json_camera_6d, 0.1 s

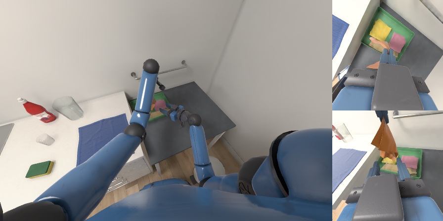R -11 -18 720, -71 -31 63, 66 -59 46, 50. L -118 -143 734, -21 28 94, 71 -61 34, 4. Base. Head -10 52. Camera 1596, 0 -61 -79
{"right": {"position": [-0.011, -0.018, 0.720], "rotation": [-0.225, -0.749, -0.623, 0.663, -0.586, 0.465], "gripper": 0.050}, "left": {"position": [-0.118, -0.143, 0.734], "rotation": [-0.667, -0.742, 0.066, 0.714, -0.611, 0.343], "gripper": 0.004}, "base": [0.000, 0.000, 0.000], "head": [-0.176, 0.909]}

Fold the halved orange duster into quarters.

{"right": {"position": [-0.011, -0.018, 0.720], "rotation": [-0.226, -0.749, -0.623, 0.663, -0.587, 0.465], "gripper": 0.050}, "left": {"position": [-0.118, -0.143, 0.734], "rotation": [-0.667, -0.742, 0.067, 0.714, -0.611, 0.343], "gripper": 0.000}, "base": [0.000, 0.000, 0.000], "head": [-0.176, 0.909]}
